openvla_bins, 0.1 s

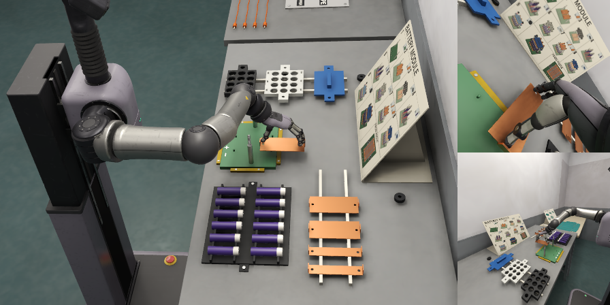R 155 -37 1815, 11 74 66, 99 -6 -10, 81, tips 15 -16 101, 18 88 104, 4 98 105, -10 89 102. Base. Camera 1263, -9 -74 -67

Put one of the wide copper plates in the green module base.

115 120 138 128 128 128 255 128 128 128 128 128 128 128 128 128 128 128 128 128 128 128
